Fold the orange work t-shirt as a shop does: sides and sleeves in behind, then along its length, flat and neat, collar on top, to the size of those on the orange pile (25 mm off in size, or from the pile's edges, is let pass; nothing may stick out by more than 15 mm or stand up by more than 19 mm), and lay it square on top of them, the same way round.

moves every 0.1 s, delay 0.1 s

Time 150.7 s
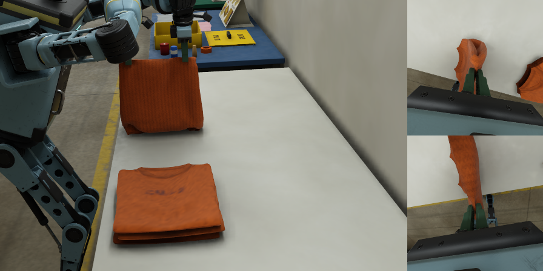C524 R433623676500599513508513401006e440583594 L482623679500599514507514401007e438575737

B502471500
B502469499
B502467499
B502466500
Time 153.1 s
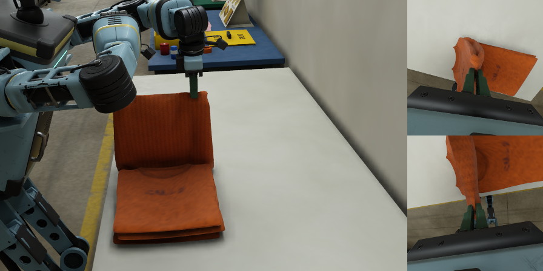C524 R442623586500599514508514401006e448583505 L491623590500599514507514401007e447575647

B501482500
B501485500
B501488500
B500491500
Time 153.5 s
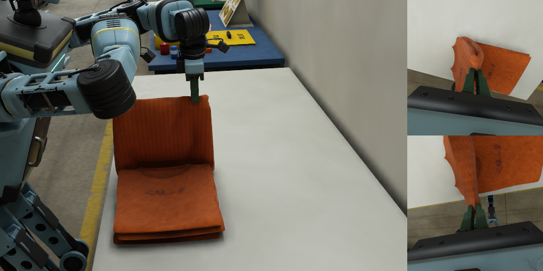C524 R443623578500599514508514401006e449583497 L491623582500599514507514401007e448575639

B500494500
hold
hold
hold
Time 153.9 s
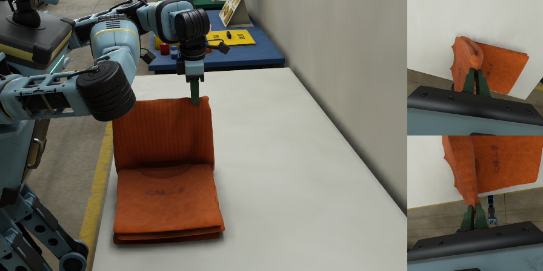C524 R443623576500599514508514401006e449583494 L492623580500599514507514401007e448575636

hold
hold
hold
hold
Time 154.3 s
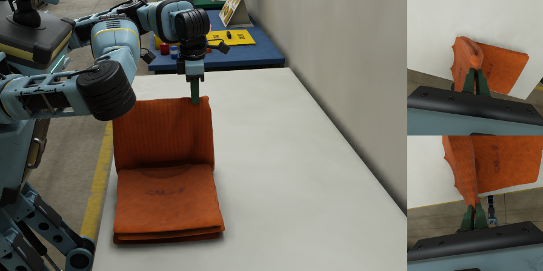C524 R443623577500599514508514401006e449583494 L492623580500599514507514401007e448575636

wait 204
R500500501 L500500501 B500499500
R500500502 L500500502 B500498500
R499500502 L499500502 B500497500
R499500503 L499500503 B500497500
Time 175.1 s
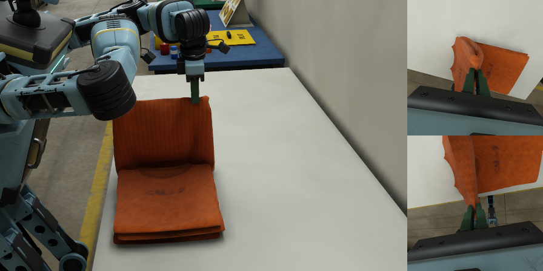C524 R443623577500599514508514401006e450583494 L492623580500599514507514401007e448575636

R499500505 L499499505 B501496500
R499500506 L499499506 B501494500
R499500506 L500500506 B501493500
R499500506 L499500506 B500492500
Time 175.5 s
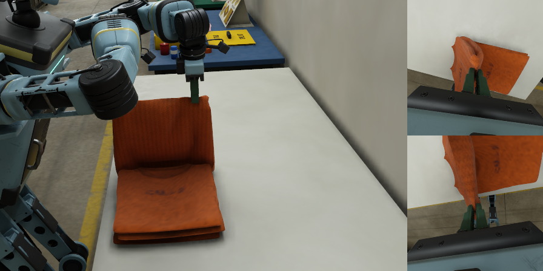C524 R443623577500599513508513401006e451582494 L492623581500599514507514401007e449575637

R498499508 L498500508 B500492500
R498499510 L498499510 B501491500
R499500511 L499500511 B501490500
R499500511 L500500511 B501489500
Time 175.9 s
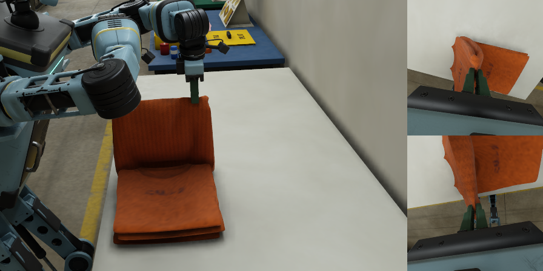C524 R442622577500599513508513401006e452582494 L491623580500599514507514401007e450575638

R498500510 L498500510 B501488500
R497500512 L497499512 B501487500
R498500513 L497500513 B501487500
R498500514 L498500514 B502487500
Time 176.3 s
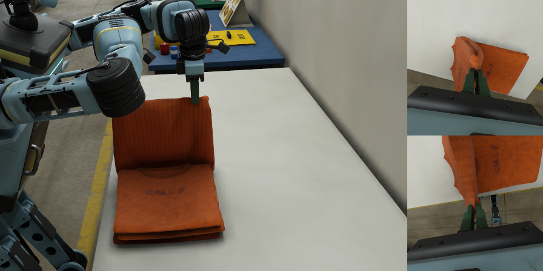C524 R443623577500599513508513401006e455581494 L491623580500599514507514401007e451575638

R498500514 L498500514 B502486500
R498499515 L498500515e498496516 B501485500
R497499514 L498499514 B501484500
R496499515 L497499515 B501484500
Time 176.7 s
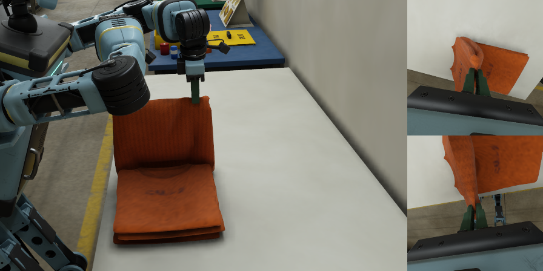C524 R443623577500599513508513401006e457580495 L492623580500599514507514401007e452574639

R497500516 L497500516 B502484501
R498501517 L498500517 B502484501
R498500517 L498500517 B502483500
R497500516 L497500516 B501483500
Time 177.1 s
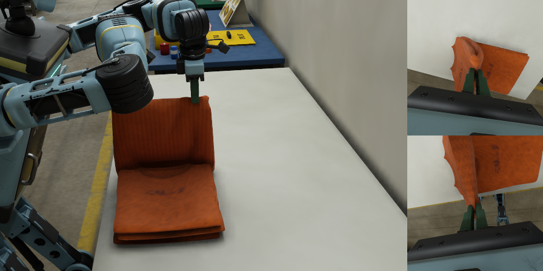C524 R443623577500599513508513401006e459580495 L492623581500599514507514401007e452574639

R497500516 L497499516 B501483500
R497500517e499495516 L497499517 B501482500
R497500518 L497500518 B502482500
R497500517 L498500517 B502483500
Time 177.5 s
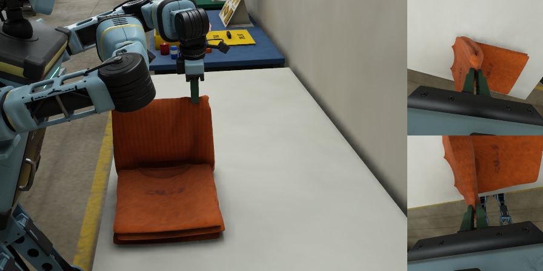C524 R443623577500599513508513401006e460579495 L491623580500599514507514401007e452574639

R497500516 L498501516 B502483500
R498499517 L497500517 B501483500
R497499517 L497499517e494497515 B501483500
R497499516 L497499516 B502484500
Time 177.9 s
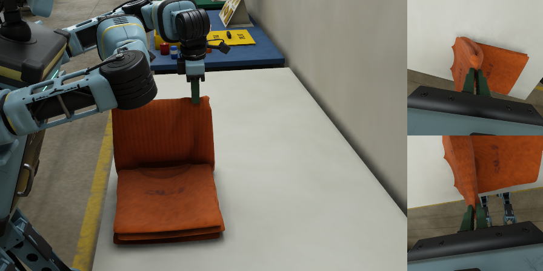C524 R443623577500599513508513401006e461578495 L492623580499599514507514401007e451574638

R497500516 L497500516 B502484500
R498500516 L498500516 B501484500
R497500515 L498500515 B501484500
R497499514 L497499514 B501485500
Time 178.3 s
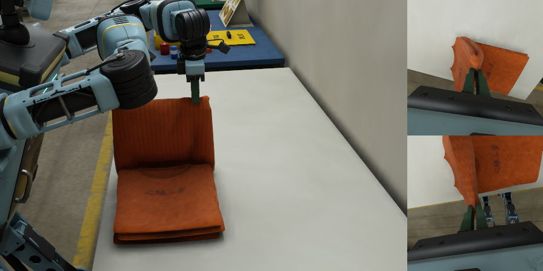C524 R443623577500599513508513401006e461578495 L492623580499599514507514401007e450574638

R498500514 L498499513 B502486500
R498501514 L498500513 B502486500
R498500513 L499500514 B501487500
R498500511 L498500512 B501488500
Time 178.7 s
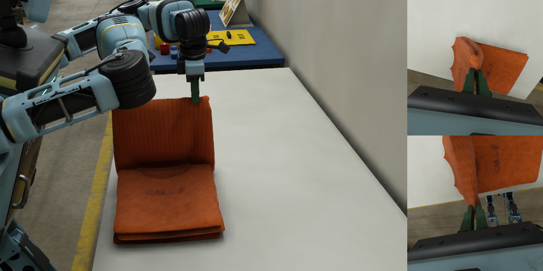C524 R443623577500599513508513401006e460578495 L492623580499599514507514401007e449574636

R498499511 L497499511 B501489500
R498500511 L498500511 B501489501
R499500510 L499500510e494497508 B501490501
R498500509 L499500509 B501491500
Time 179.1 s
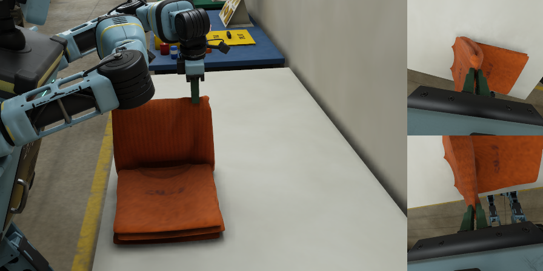C524 R443623577500599513508513401006e460578495 L492623580499599514507514401007e448575636

R499500508 L499499508500501499500 B501492500
R499501507 L499501508 B500492500
R499500507 L499499506 B500493500
R498499505 L499499505 B500494500
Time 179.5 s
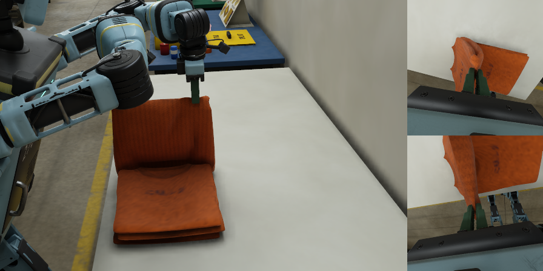C524 R443623577500599513508513401006e459577495 L492623580500599513507513401007e446574635

R499499504 L499500504 B501496500
R500500504 L500500504 B501497500
R500500503 L500500503 B500498500
B500498500
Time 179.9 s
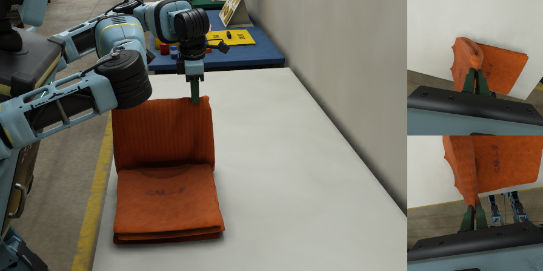C524 R443623577500599514508514401006e459577494 L492623580500599513507513401007e445575634

hold
R500500500
hold
hold
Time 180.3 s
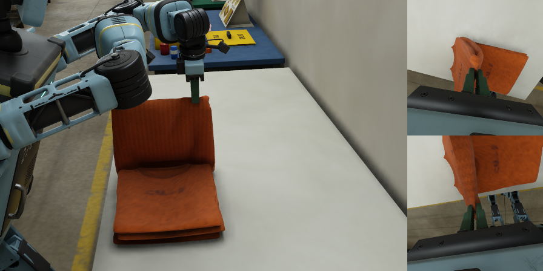C524 R443622576500599514508514401006e459577494 L492623580500599514507513401007e445575634

hold
hold
hold
hold
R500502497 L500502497
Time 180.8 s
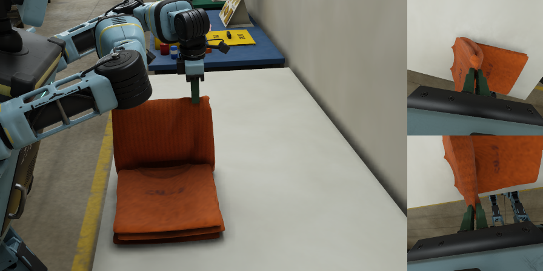C524 R443623577500599514508514401006e459577494 L492623580500599513507513401007e445575634

R501504493501500500500 L501504493501500500500
R501506490 L501506491
R501506489501500500500 L501506490
R501506489501500500500 L501507490501500500500
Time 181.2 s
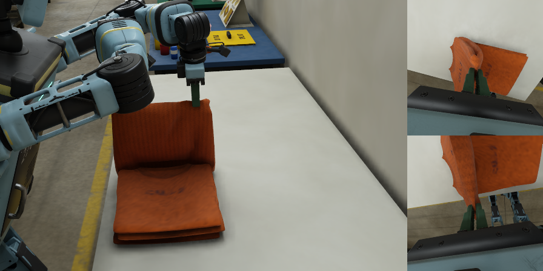C524 R443625573500599514508514401006e460578492 L492625577500599514507514401007e447575632

R501507489501500500500 L501507489
R502508488501500500500 L502508488501499500500
R502508487501500501500 L502509487502499500500
R502508486502500501500 L502509487
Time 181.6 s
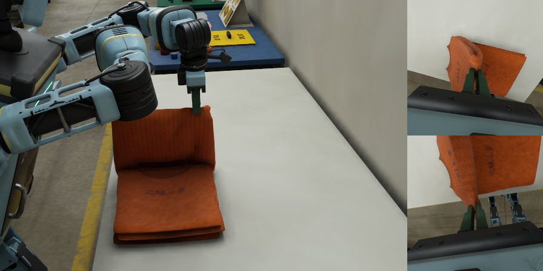C524 R444628568500599516508516402006e462580486 L492628572500599516507516402007e449576628

R501509486 L501509486502500500500
R501510485501500500500 L501510486
R501511485501500500500 L501511486501500501500
R502512485502499500500 L502512486502499501500
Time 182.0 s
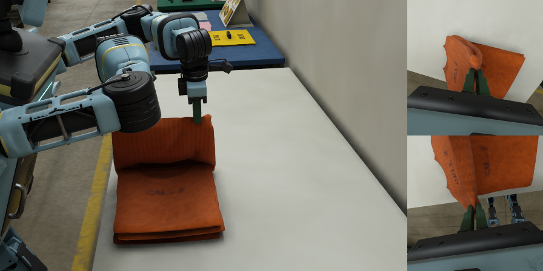C524 R444632562499598518508518402006e464584479 L493633566500598519508518402007e452578623

R502512485502499500500 L502512485
R502512484502500500500 L502513484502500500500
R501512484 L502513484e506502484
R501513483501500501500 L502513484502500500500
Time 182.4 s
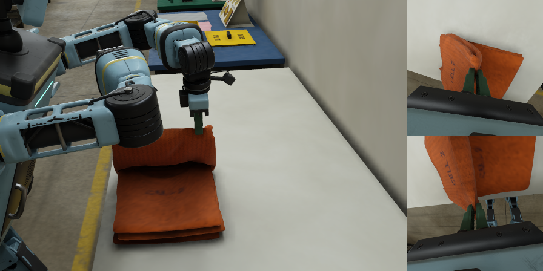C524 R445637556499598521509521403006e466588471 L493638560499598522508522403007e455580616

R502513484502500501500 L502513484502499500500
R502515484502500500500e501508480 L502515485502499500500
R502515485502500500500e501507479 L502515485502500500500
R502515485502500500500 L502515485
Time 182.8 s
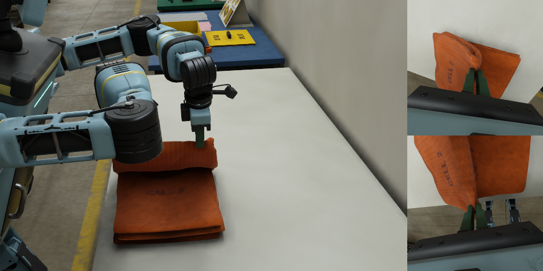C524 R445644549499597524509524403006e466592463 L494644553499597524509524403007e458582608

R502516485502500500500 L501516484502500500500
R502515485502500500500 L502515485502500500500
R502515485502500500500 L502516485502500500500
R502516486 L502516486
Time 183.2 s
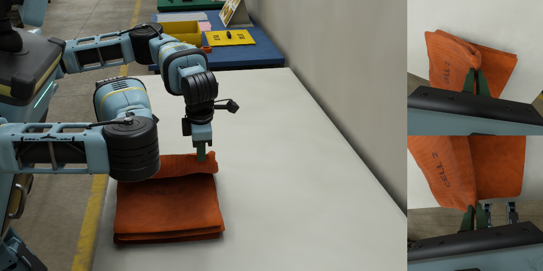C524 R446650542499596527509527404006e466596454 L495651547499596527509527404007e460586600

R502516487502500501500 L502516486502500500500
R502515487 L502514486
R502515486502500500500 L501515486502500500500
R501514487502500500500 L501514488
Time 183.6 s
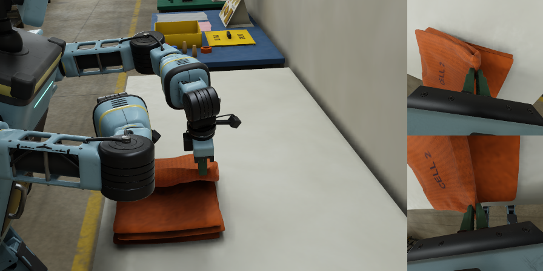C524 R447657536498596529508530405006e464601446 L495658541499596530509530405007e461591593

R501513488502500500500 L501514488502500500500
R501513489502500500500 L502514488502500500500
R501513488502500500500 L501513489502500500500
R502512489502500500500 L501512490502500500500e499505483
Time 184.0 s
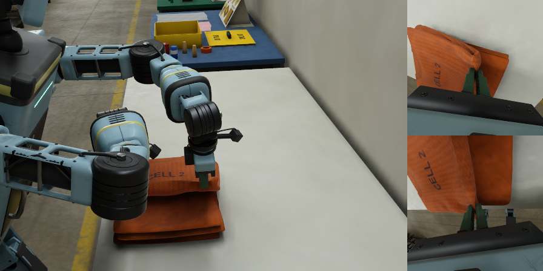C524 R447663531499595533508533406006e462606439 L496664535499595533509533406007e461595585

R501512490502500500500 L501512490
R501511491 L501511490501500500500
R501511492501500500500 L501511491502500500500
R502509492502500500500e495503489 L501510492
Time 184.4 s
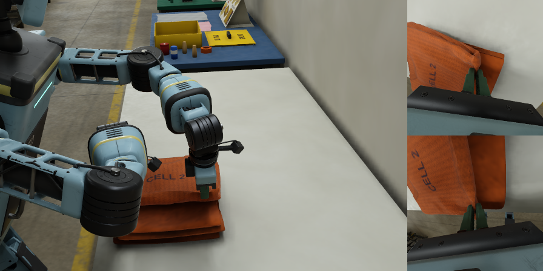C524 R447668527499594535508535407006e459610433 L496669531498594535509535407007e460598578

R501509492e495502489 L501509493501500500500
R501508493501500500500 L501508494501500500500
R500507495501500500500 L501507494501500500500
R500505496 L500505496
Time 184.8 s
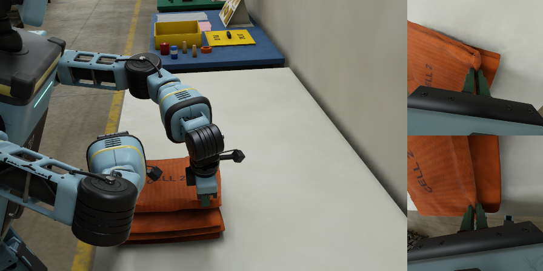C524 R448672524499593537509537407007e457611428 L496672528498593537509537407007e459601573

hold
hold
hold
hold
R500501498 L500501498
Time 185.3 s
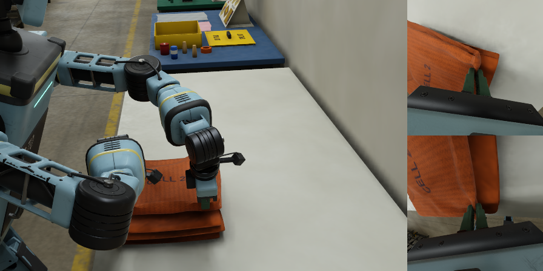C524 R448673523499593537508537408007e456612427 L496673528498593537509537408007e459602571

R500501496 L500502496
R500502494 L500502494
R500503493499500500500 L500503493499500500500
R500504493 L500504493
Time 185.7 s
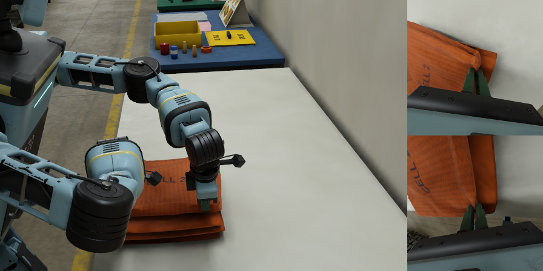C524 R448673522499593537508537408007e455612426 L496674526498593537509537407007e458603570

R500504493499500500500 L500504493499500500500
R500504493499500500500 L500504493499500500500
R500505494498500500500 L500504494498500500500
R500505495 L500504495
